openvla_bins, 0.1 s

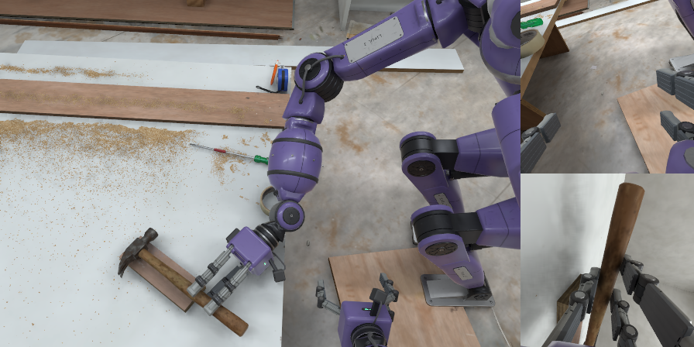R -113 263 822, -70 67 -25, -12 -46 -88, 23. L 210 259 902, 2 -34 94, 100 5 0, 128. Camera 1194, 1 -59 -81

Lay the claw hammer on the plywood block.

128 129 129 129 127 128 1 128 128 128 128 128 128 255
